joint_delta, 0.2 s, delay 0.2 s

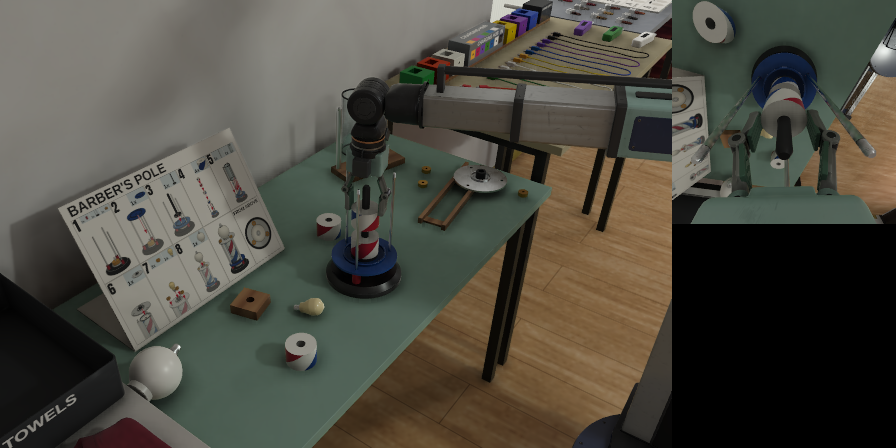R joints 71 87 137 137 0 -87 93, 290 -693 180, 0 0 -100, -28 96 0, 57. Torso joints 695. Base. Camera 1225 -81 893, -67 -49 -56, -59 80 0

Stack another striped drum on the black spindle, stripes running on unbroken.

R500477501501500524500490 B500500500
